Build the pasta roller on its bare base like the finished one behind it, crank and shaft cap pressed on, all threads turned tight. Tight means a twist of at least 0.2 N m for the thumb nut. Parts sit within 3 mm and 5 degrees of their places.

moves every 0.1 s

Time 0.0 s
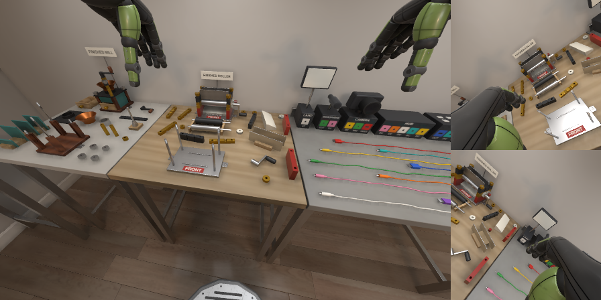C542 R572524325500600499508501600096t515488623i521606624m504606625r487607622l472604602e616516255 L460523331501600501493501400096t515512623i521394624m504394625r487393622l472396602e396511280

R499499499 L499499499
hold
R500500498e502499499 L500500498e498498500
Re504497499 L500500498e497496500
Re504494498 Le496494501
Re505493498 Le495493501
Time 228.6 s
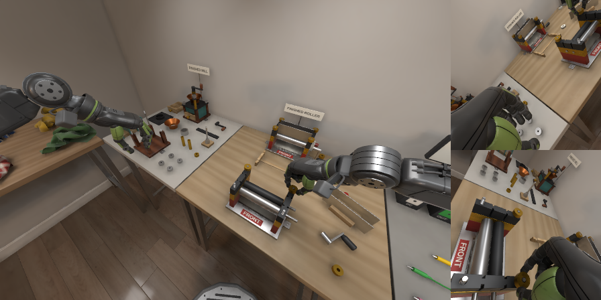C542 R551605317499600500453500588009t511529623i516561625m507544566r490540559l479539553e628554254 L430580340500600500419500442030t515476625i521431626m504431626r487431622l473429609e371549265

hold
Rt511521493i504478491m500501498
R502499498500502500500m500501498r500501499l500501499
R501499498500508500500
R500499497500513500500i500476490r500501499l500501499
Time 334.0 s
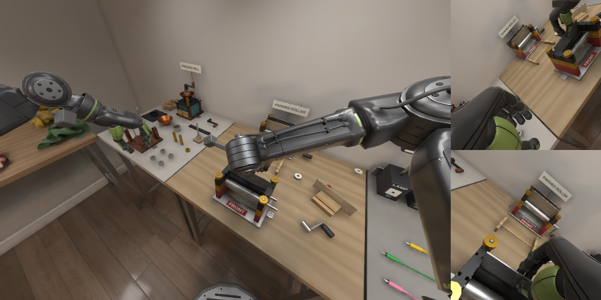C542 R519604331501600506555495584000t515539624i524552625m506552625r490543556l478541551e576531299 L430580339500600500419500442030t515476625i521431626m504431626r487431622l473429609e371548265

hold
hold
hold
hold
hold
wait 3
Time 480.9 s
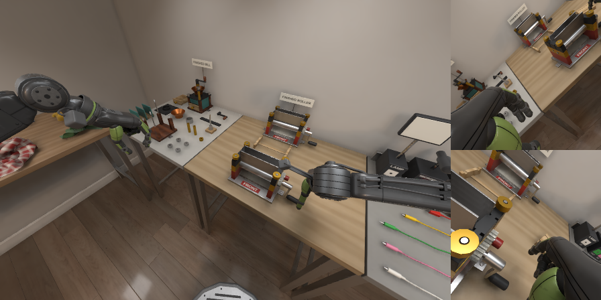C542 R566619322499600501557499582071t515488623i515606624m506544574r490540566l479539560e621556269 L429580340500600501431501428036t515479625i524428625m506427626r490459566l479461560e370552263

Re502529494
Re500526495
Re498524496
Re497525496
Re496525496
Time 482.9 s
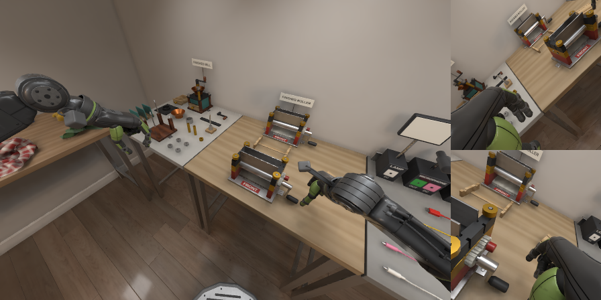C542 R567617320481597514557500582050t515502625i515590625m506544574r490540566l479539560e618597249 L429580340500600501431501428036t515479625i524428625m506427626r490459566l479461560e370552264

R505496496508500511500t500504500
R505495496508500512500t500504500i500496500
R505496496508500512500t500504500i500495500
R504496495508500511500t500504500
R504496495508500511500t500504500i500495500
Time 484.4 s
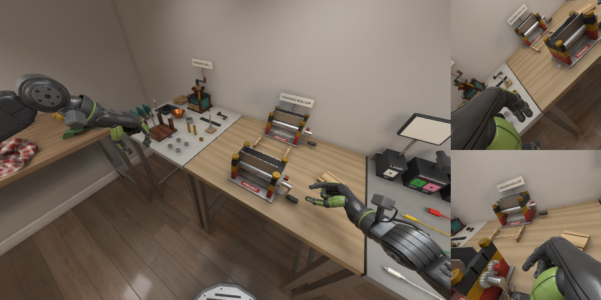C542 R569614319430552548557500582022t515519625i515568626m506544574r490540566l479539560e622589207 L429580340500600501431501428036t515479625i524428625m506427626r490459566l479461560e370552264

R495508502507500511500t500505500i500494500
R495508502508500511500t500505500i500494500
R496508502508500511500t500505500i500494500
R496508502507500511500t500505500i500494500
R496507502507500510500t500505500i501494500
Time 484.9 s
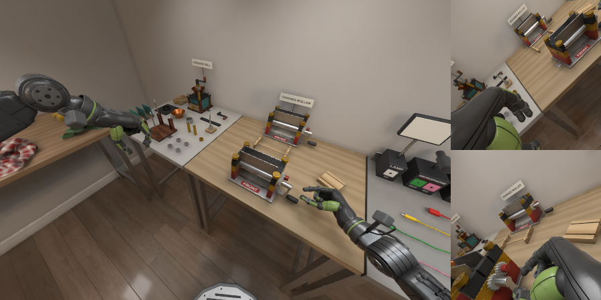C542 R566618321421530554557501582010t515526625i516559626m506544574r490540566l479539560e615600203 L429580340500600501431501428036t515479625i524428625m506427626r490459566l479461560e370552264

R496505502506500509500t500506500
R496504503504500507500t500506500
R495503503503500504500t500506500
R494501504502500502500t500506500
R493500505t500502499i500499499
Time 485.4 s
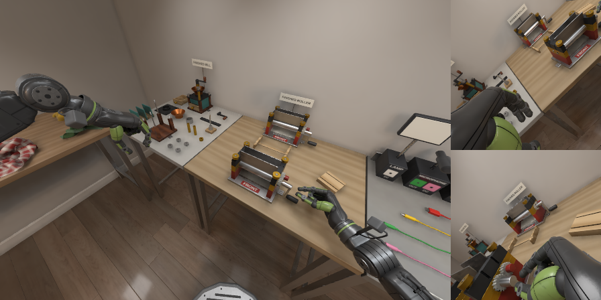C542 R563620323419518556557500582000t515535625i517556626m506544574r490540566l479539560e610606204 L429580340500600501431501428036t515479625i524428625m506427626r490459566l479461560e370552264

R493500504500500501500t500502500i499500500
R494499503t500502500
R496499502i500501500
hold
hold
hold
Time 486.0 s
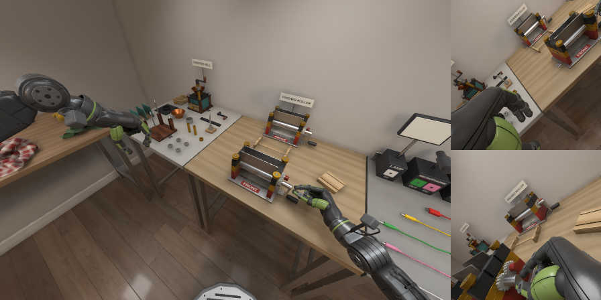C542 R561620324419518556557501582000t516537625i516556625m506544574r490540566l479539560e608609206 L429580340500600501431501428036t515479625i524428625m506427626r490459566l479461560e370552264

hold
R499500500
R497501502
R496500503
R496500503
R495500502
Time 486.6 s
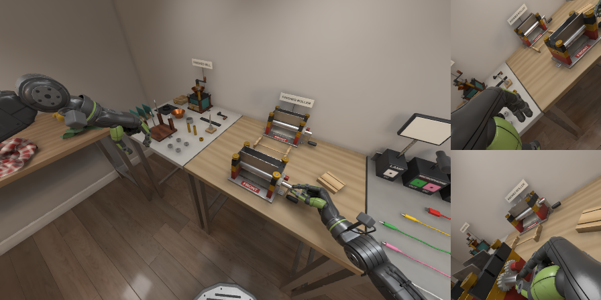C542 R559620326419518556557501582000t516537625i516556625m506544574r490540566l479539560e607611207 L429580340500600501431501428036t515479625i524428625m506427626r490459566l479461560e370552264

R495500502
R495499502
R493499503i499501501
R492499504t499501500
R490499505
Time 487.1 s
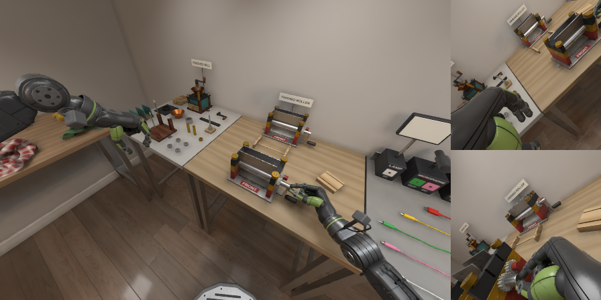C542 R558620327419518556557501582000t515537625i516555625m506544574r490540566l479539560e604613208 L429579340500600501431501428036t515479625i524428625m506427626r490459566l479461560e369552265

R488499506
R486499506i499504501
R497499502500500500500t500503499 L497501502 B500500500
R497499500500499500500i499505502
Ri499504501
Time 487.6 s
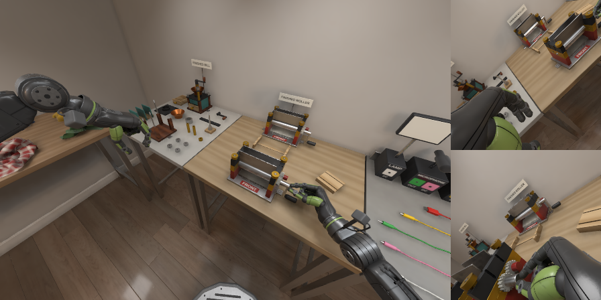C542 R558620327419518556557501582000t515537625i516555625m506544574r490540566l479539560e605613208 L429580340500600501431501428036t515479625i524428625m506427626r490459566l479461560e369552264

hold
R496500502i499504501
Ri499504501
Rt500500499i499505501
R497500500500499500500t500487499i498518500
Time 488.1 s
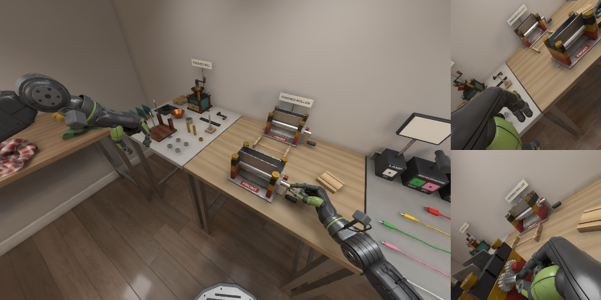C542 R558620327419518556557501582000t515538624i516555625m506544574r490540566l479539560e605612208 L429580340500600501431501428036t515479625i524428625m506427626r490459566l479461560e370552265

R500500498t500484499i498521500
R502499498t500487500i498520499
Rt500495501i500503500
Rt500500501i500495500
Ri501493500
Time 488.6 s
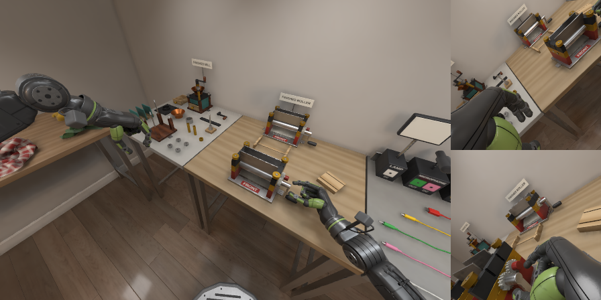C542 R559620326419518555556501583020t515524624i515574626m506544574r490540566l479539560e607611207 L429580340500600501431501428036t515479625i524428625m506427626r490459566l479461560e370551264

Ri500495500
hold
hold
R499500500i500499500
R496500502
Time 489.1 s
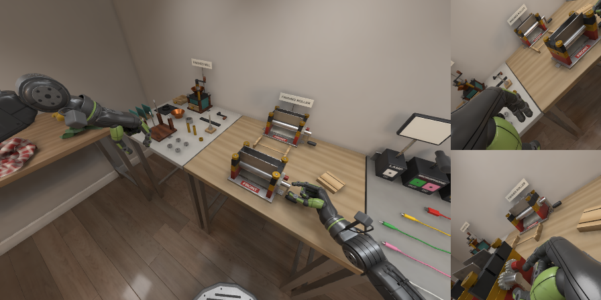C542 R558620326419518555556501583017t515525624i515569626m506544574r490540566l479539560e607611207 L429580340500600501431501428036t515479625i524428625m506427626r490459566l479461560e370552264

R494499504
R493498505
R492499505
R494499503
hold
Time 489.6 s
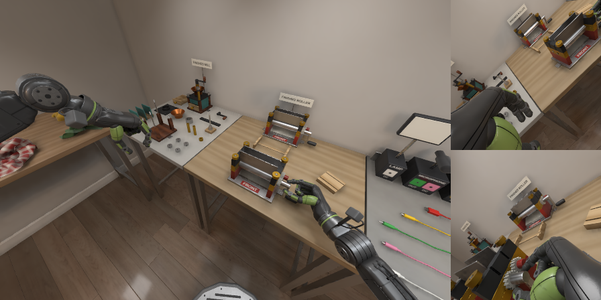C542 R555620328419518555556501583016t515525624i515569626m506544574r490540566l479539560e604615210 L429580340500600501431501428036t515479625i524428625m506427626r490459566l479461560e370551264

hold
Rt500505500i500495500
R500500500
Rt500505500i500494500
Rt500504500i500494500
Rt500504500i500499500
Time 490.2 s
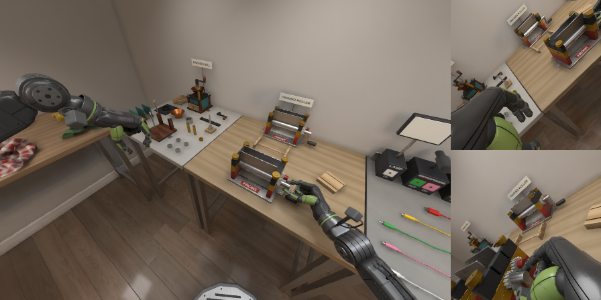C542 R554620329419518555556501583008t515530624i515564626m506544574r490540566l479539560e603615210 L429580340500600501431501428036t515479625i524428625m506427626r490459566l479461560e370551264

Rt500504500
Rt500504500
Rt500503499i501492498
Rt501506498i502488497m500500497r500501498l500501498
Rt501510497i502484496r500500497l501500497
Rt501510497i502486496m500500497l501501497
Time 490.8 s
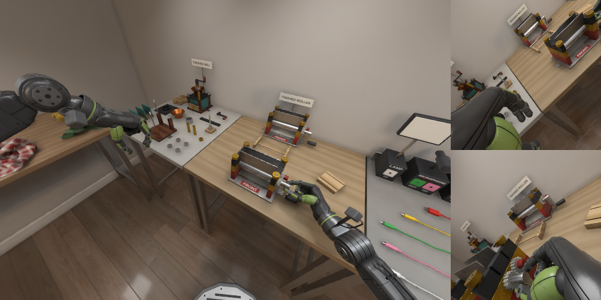C542 R555620329419518555556501583005t515533624i515561626m506544572r490540564l479539558e603615210 L429580340500600501431501428036t515479625i524428625m506427626r490459566l479461560e370551264

Rm500500497r500500497l501501497
Ri502488496m500500497r500500497
Rm500500497l500500498
Rm500500497r500500497l500500498
hold
Rm500500497r500501497l500501498
hold
Rm500500497r500501498l500501498
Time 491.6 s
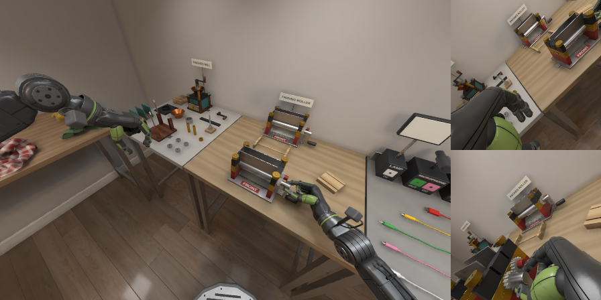C542 R554620329419518555556501583005t515533624i515561626m506544565r490541558l479541553e603615210 L429580340500600501431501428036t515479625i524428625m506427626r490459566l479461560e370551264

hold
R501499498
R502499498t501509497i502489496m500501499r499501499l500501499
R502499497i502489497m500501499
R503499497t501508497r500501499
R503499497i501490497r500502499
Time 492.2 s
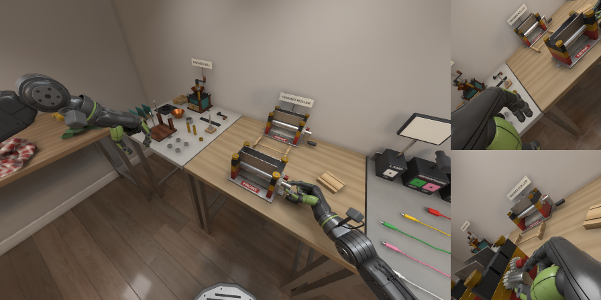C542 R555620328419518555556501583006t516533624i516562626m506545563r490542556l478542551e604614210 L429580340500600501431501428036t515479625i524428625m506427626r490459566l479461560e370551264

R500499499
Rt500508498
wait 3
R500499499
hold
R498499500
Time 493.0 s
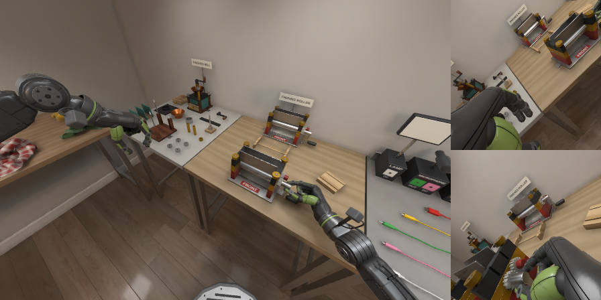C542 R555620328419518555556501583006t515533624i515561626m506545563r490543556l478542551e604615210 L429580340500600501431501428036t515479625i524428625m506427626r490459566l479461560e370551264

hold
Re491507499
Re486510497
Re484511497
Re483511497
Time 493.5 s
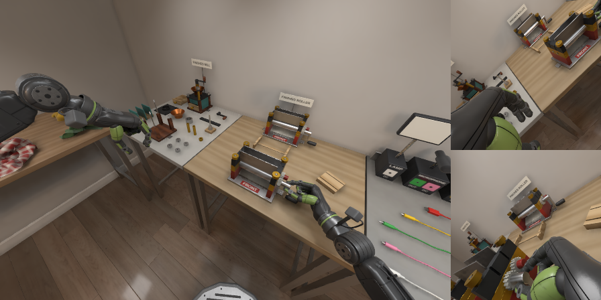C542 R555620329419518555556501583006t515533624i515561626m506545563r490543556l478542551e599618209 L429580340500600501431501428036t515479625i524428625m506427626r490459566l479461560e370551264

Re480512497
Re476514497
Re471515498
Rt501505498i501493498e470514499
Rt500501500i500498500
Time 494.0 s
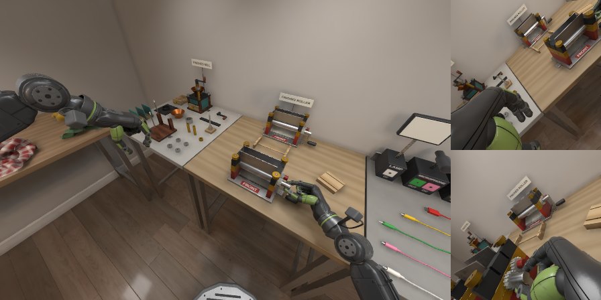C542 R554620329419518555556501583006t515533624i515562626m506545563r490543556l478542551e585626207 L429580340500600501431501428036t515479625i524428625m506427626r490459566l479461560e370552264

Rt500499500i500501500
Rt500496500i500503499
Rt500494500i500505499m500500501
Rt500493500i500507499m500501503r500499502l500499501
Ri500505500m500499506r500498506l500498503
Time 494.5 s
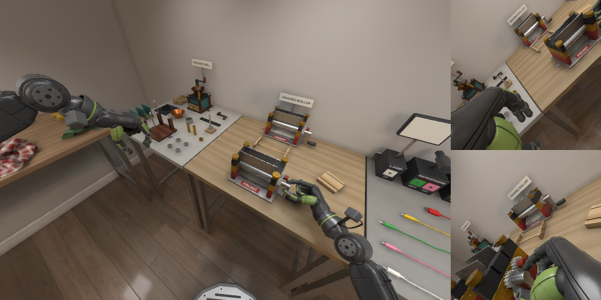C542 R554620329418518555556501583016t515526624i515568625m506546565r490543557l478542551e584626208 L429580340500600501431501428036t515479625i524428625m506427626r490459566l479461560e370552264

Rm500498508r500498504l500498505
Rr500498506l501499503
Rm500500502r500499505l501498503
Rm500500502r500499505l501498503
Ri499502501m500500502r500500502
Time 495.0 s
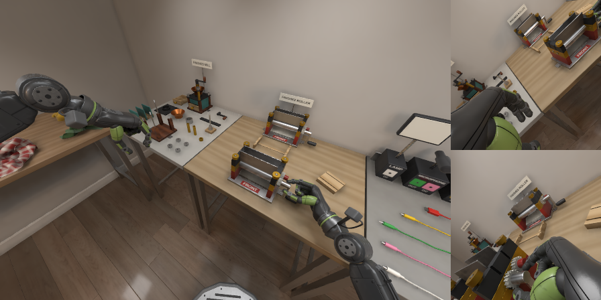C542 R554620329419518555556501583017t515524624i515569625m506543572r490540565l479538557e584626208 L429580340500600501431501428036t515479625i524428625m506427626r490459566l479461560e370552264

R503499498m500500502r500500502
R512500493m500500502r500500501l500501501
R521499487500500499500
R525495485500498496500i500499500l500501501e533477486
R524491487499495492500
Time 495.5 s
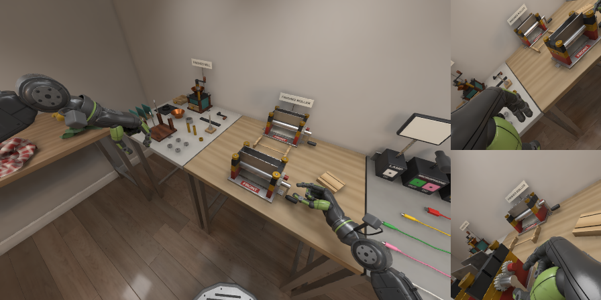C542 R563619323418522553554498584017t515524624i515571626m506543574r490540566l478539559e594619203 L429580340500600501431501428036t515479625i524428625m506427626r490459566l479461560e370551264

R517487494499493488500
R510483501499491486500
R507482504499490485500
R507483504499490484500
R507483503499491484500
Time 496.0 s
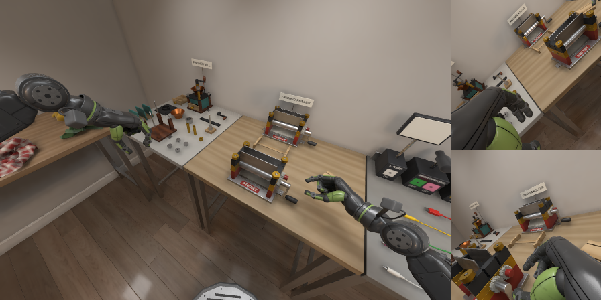C542 R569611323420546538537487592017t515524624i515570626m506543574r490540566l478539559e612605208 L429580340500600501431501428036t515479625i524428625m506427626r490459566l479461560e370551264

R507482502499491484500
R507482502499490484500
R507482503499490484500
R506483503499491484500
R506483503499491484500
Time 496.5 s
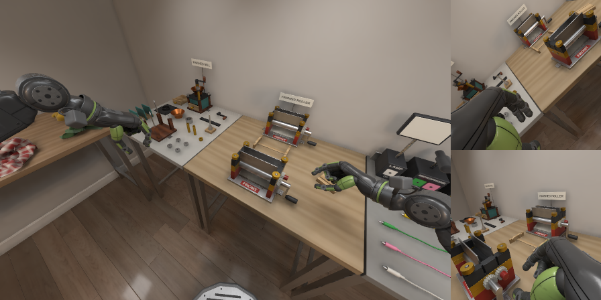C542 R573603325432569524515481597017t515524624i515570626m506543574r490540566l478539559e625589217 L429580340500600501431501428036t515479625i524428625m506427626r490459566l479461560e370551264

R506483502499490485500
R506483502499490485500
R505483502499491484500
R505483502499491484500
R505483502499491484500
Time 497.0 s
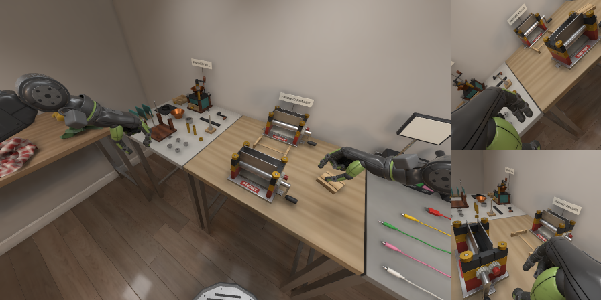C542 R577595326453588511491483598017t515524624i515570626m506543574r490540566l478539559e631571227 L429580340500600501431501428036t515479625i524428625m506427626r490459566l479461560e370551264

R506483502499491484500
R506483502499490484500
R505483502499490485500
R504483502499491485500
R505483502499491484500
